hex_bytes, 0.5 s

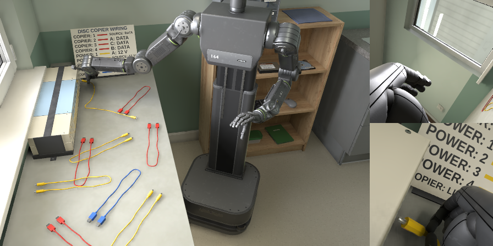R -536 962 1600, -24 97 0, 1 1 100, 0, tips 11 31 91, 16 42 92, 6 37 53, -8 36 48, -19 35 43. L 220 848 1033, -54 49 -68, 50 84 21, 81, tips 13 10 103, 18 -89 104, 3 -90 105, -11 -90 102, -24 -88 86. Base. Camera 1783, 0 62 79, 100 -1 0

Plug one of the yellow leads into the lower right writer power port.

83D7F5817800800800FFF8008008008008008008008008007F48057EF800800800800800800800800800000800800800800800800800800800800800800800800800800800800
